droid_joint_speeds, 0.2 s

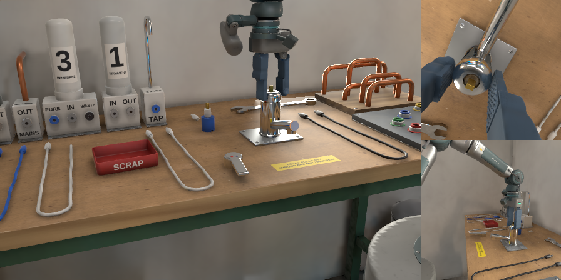R joints -19 21 97 2 63 0, 527 181 112, -3 3 -100, -30 95 3, 46. Torso joints 69. Camera -399 479 360, 92 -16 -35, -19 -98 -3

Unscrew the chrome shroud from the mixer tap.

[0.00, -0.04, 0.06, -0.05, 0.10, -2.11, 0.59, 0.000]
